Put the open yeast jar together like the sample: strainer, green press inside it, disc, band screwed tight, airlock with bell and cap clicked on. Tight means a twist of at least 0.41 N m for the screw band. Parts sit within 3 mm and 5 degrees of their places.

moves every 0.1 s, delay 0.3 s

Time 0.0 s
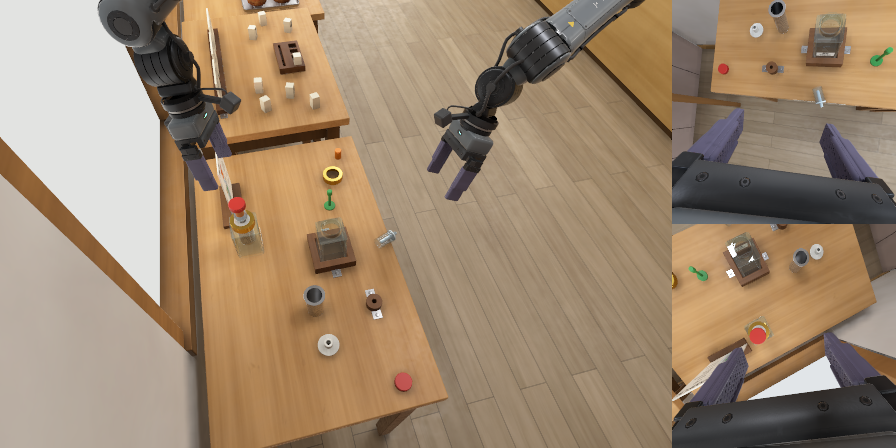C556 R447648379520596480495480402094e489533397 L561664385468589468483528594094e642586450

hold
B499500503
B497499510
B494498520
B491497530
B488496540
B485495549
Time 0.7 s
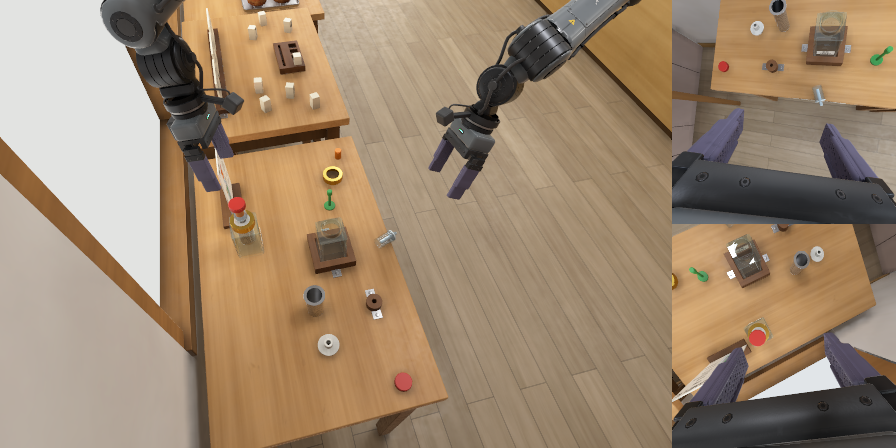C556 R449648378520596480497480402094e490533397 L562664387469589467481528594094e643586452

B483495557
B482494563
B480493568
B479492573
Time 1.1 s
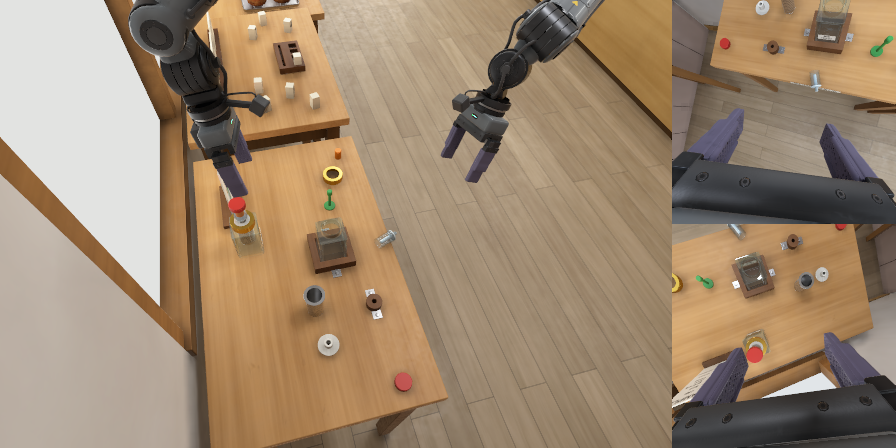C556 R462648375522596483510480402094e499533399 L573664399474589463468528591094e644586471

B478492576
B477492578
B476492579
B477492578
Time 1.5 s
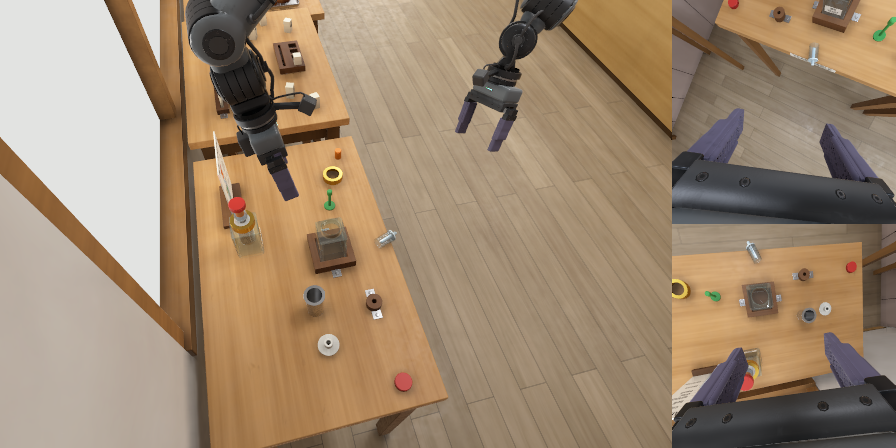C556 R484648374526596488531481407094e514533405 L587664421482589459450528582094e641586506

B478492576
B479492572
B480493567
B482494562
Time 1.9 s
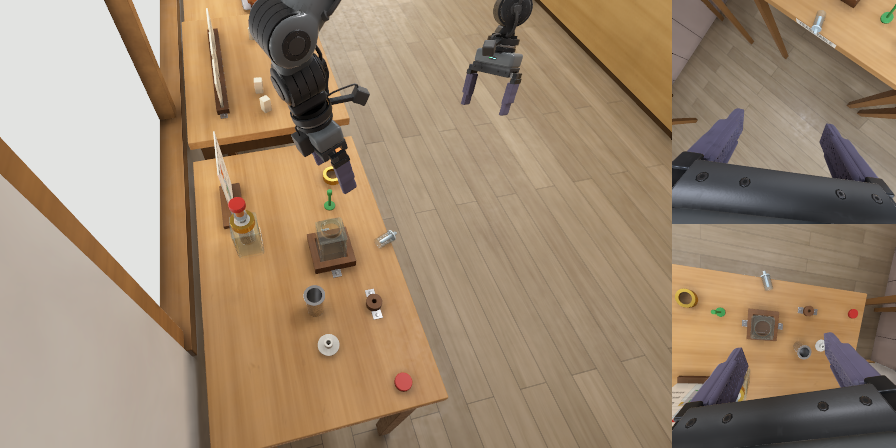C556 R510648379528596496555480419094e533533419 L597664453494589455429528565094e624586553

B484495555
B486495547
B489496538
B492497529
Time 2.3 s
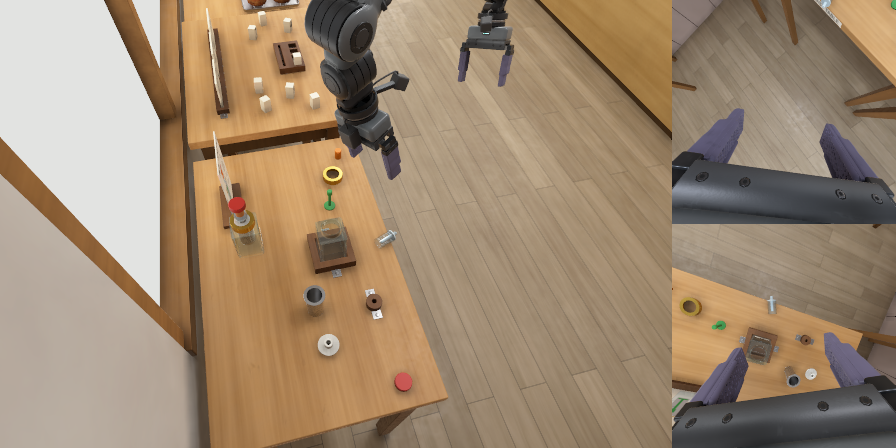C556 R526648386528596501568481429094e541533428 L599664474502589455419528552094e610586574

B494498519
B497499509
hold
hold
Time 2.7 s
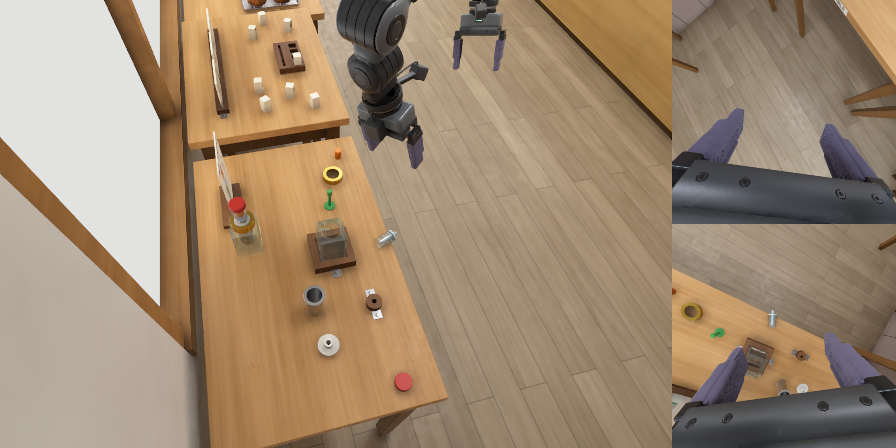C556 R535648392528596504575480437094e546533436 L598664487507589455414528543094e597586590

hold
hold
hold
R500499497
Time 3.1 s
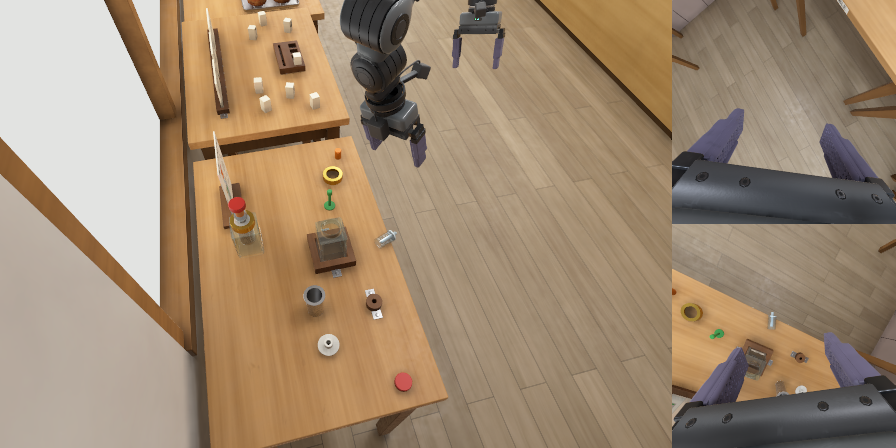C556 R536648392528596504576480438094e546533437 L598664487507589455414528542094e595586591

R498499490498501501500
R497497481496502501500e501505498
R495495473495502501500e502508496
R493493465494502502500e501510493
R491491457493503503500e502511493
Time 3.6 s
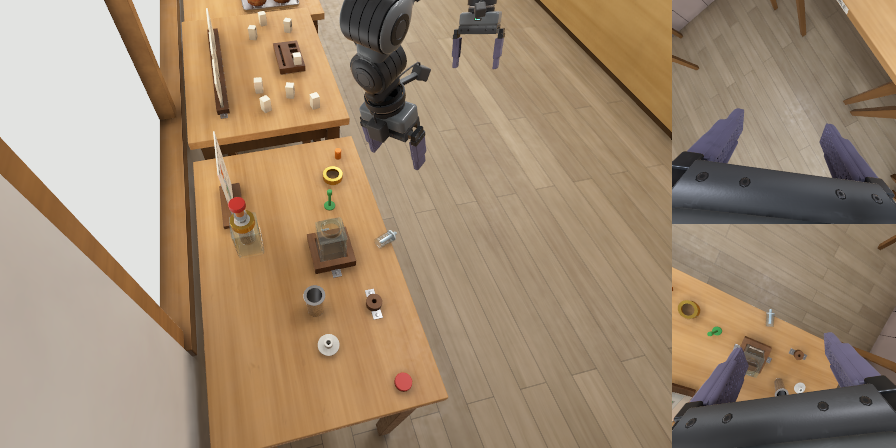C556 R535647389527596502575480437094e546533436 L598664487507589455414528542094e595586591

R489487450491504504500e502513492
R487482445489503505500e502515492
R486477441488503506500e502517492
R485472439487503507500e501519490
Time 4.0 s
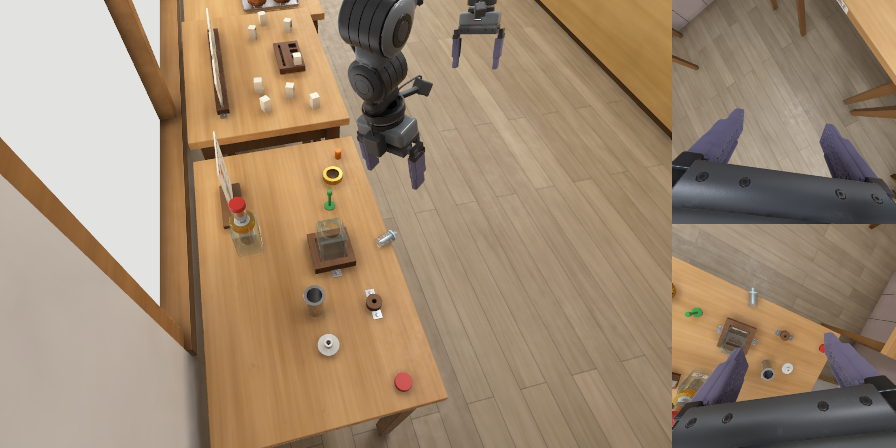C556 R531643369523597489573476436094e547539432 L598664487507589455414528542094e595586591

R485466438486502508500e501519491
R486461438485501509500e500521490
R489456441485500511500e500523491
R492452445485499512500e499526490
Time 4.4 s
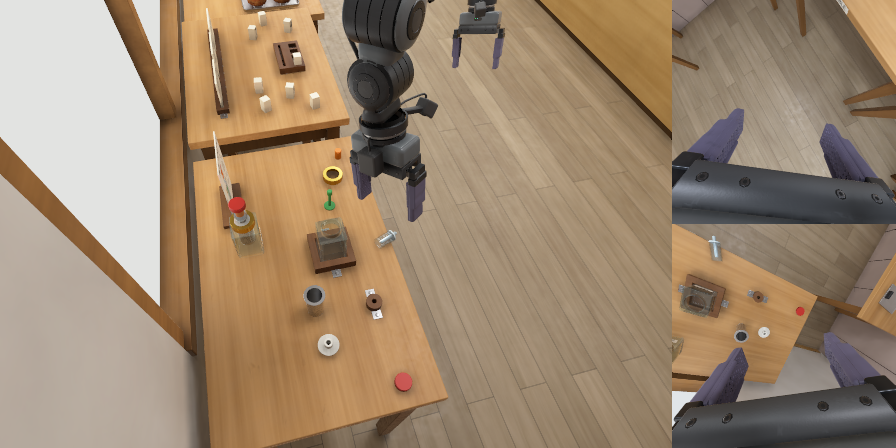C556 R526632346514595473573472438094e547545429 L598664487507589455414528542094e595586591

R498450450484498513500e499527492
R504450456484497515500e499528493
R511451462485497517500e497528493 Le500500499
R517454469485496518500e496529493
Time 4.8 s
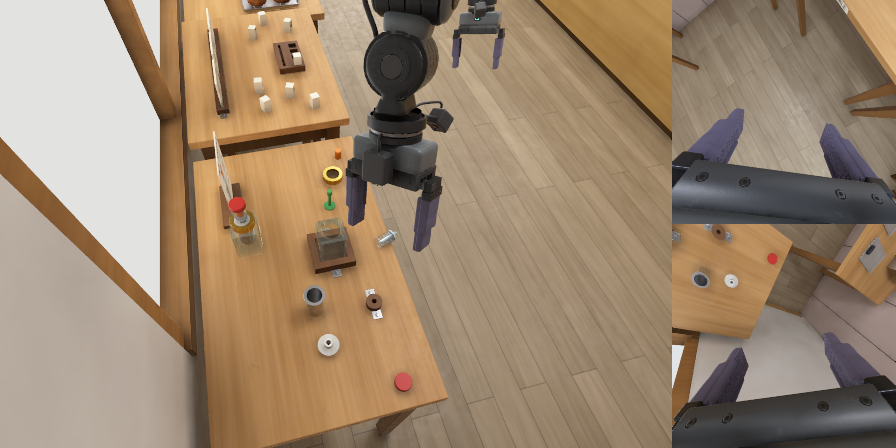C556 R522612321498588452579472445094e547555424 L598664487507589455414528542094e595586591

R523459476486495518500e495528494
R529466483487494519500e495527496
R533474489488494520500e494527495
R536483494488494521500e493530497
